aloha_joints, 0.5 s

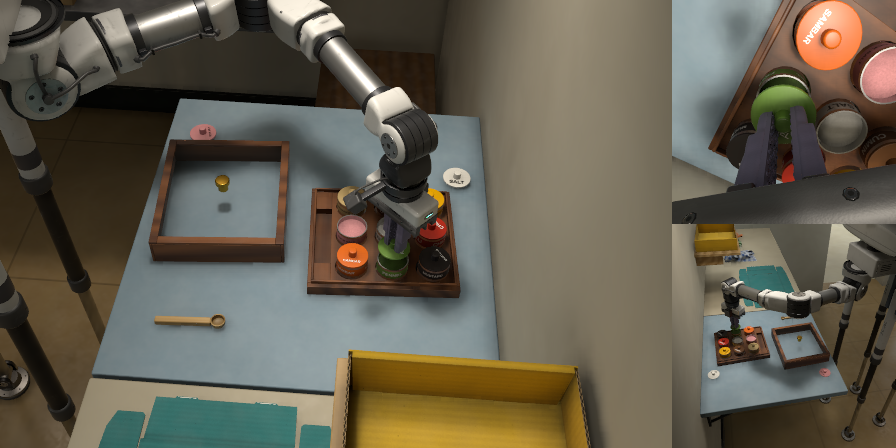R joints -24 99 98 88 80 82 81, 774 -189 92, 0 -1 -100, -59 81 -1, 12. Torso joints 660. Base. Camera 573 -955 1026, 9 65 -75, 99 -11 2
[-0.424, 1.725, 1.716, 1.540, 1.404, 1.425, 1.414, 0.11, 0.660, 0.000, 0.000, 0.000]

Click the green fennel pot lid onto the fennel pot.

[-0.416, 1.686, 1.753, 1.534, 1.440, 1.388, 1.413, 0.05, 0.660, 0.000, 0.000, 0.000]
